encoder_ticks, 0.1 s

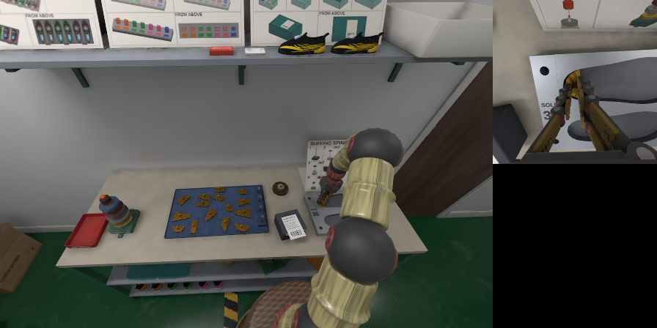R joints 41 34 28 82 0 37 151, 506 -406 54, 0 0 -100, -21 -98 0, 10. Torso joints 257. Base. Camera 55 161 950, 67 -21 -72, -30 -95 0
2511,2435,2362,2978,2051,2464,3769,10,257,0,0,2048

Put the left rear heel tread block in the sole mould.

2507,2432,2365,2983,2051,2460,3772,7,257,0,0,2048
